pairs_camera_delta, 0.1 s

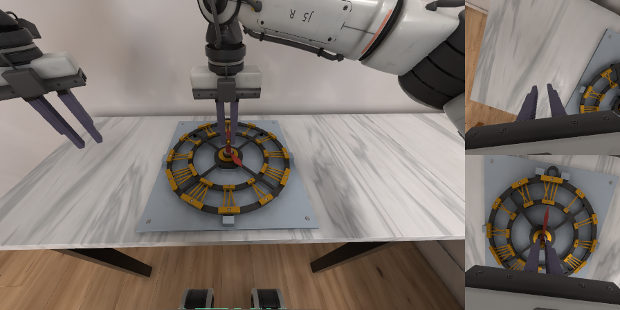R -11 -43 403, 0 70 72, 100 -2 2, 13. L -340 -37 365, 0 70 72, 85 -38 36, 25. Base. Head 0 46. Camera 353, 0 -70 -72

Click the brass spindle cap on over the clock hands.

R: position x=+0 y=+1 z=+2 grip=-13 | L: position x=+0 y=+0 z=+0 | base forward=+0 left=+0 turn_left=+0.0 | head pan=-0.1 tilt=+0.0
